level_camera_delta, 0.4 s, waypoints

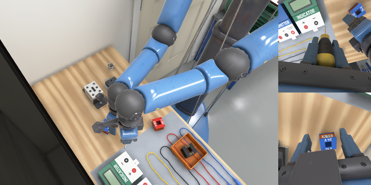R -16 836 355, -2 100 -9, -40 -9 -91, 67. L 20 684 252, 0 100 0, -13 0 99, 30. Base. Camera 911, 8 85 53, 100 -9 0

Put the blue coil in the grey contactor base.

R452498515511511498500 L500500500500500500471 B500500500
